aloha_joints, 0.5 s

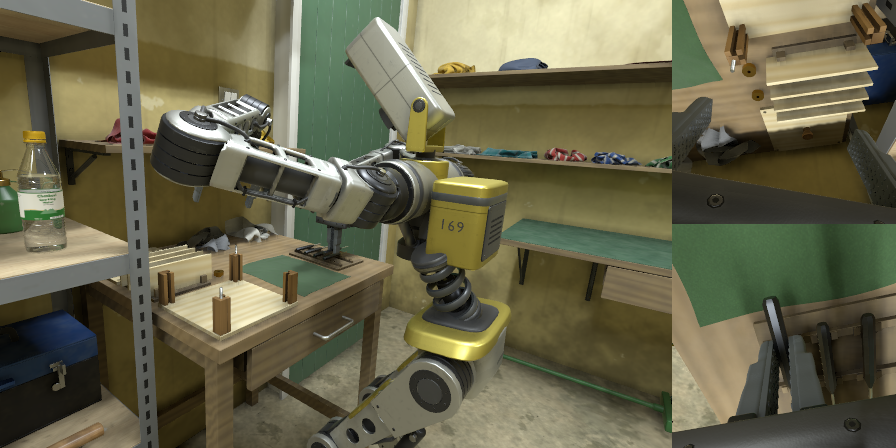R joints 103 34 -107 122 -85 76 -1, 339 -96 862, -1 0 -100, 100 -5 -1, 10. L joints 122 66 -96 126 -88 89 -142, 407 248 1034, 43 1 -90, 33 93 17, 110. Torso joints 332. Base. Camera -298 791 1182, 57 -79 -22, -80 -59 6
[2.131, 1.152, -1.670, 2.203, -1.535, 1.552, -2.473, 1.00, 1.805, 0.595, -1.875, 2.138, -1.491, 1.326, -0.018, 0.09, 0.332, 0.000, 0.000, 0.000]

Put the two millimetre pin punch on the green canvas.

[2.132, 1.152, -1.669, 2.202, -1.534, 1.552, -2.475, 1.00, 1.769, 0.266, -1.822, 1.890, -1.447, 1.325, 0.038, 0.00, 0.332, 0.000, 0.000, 0.000]
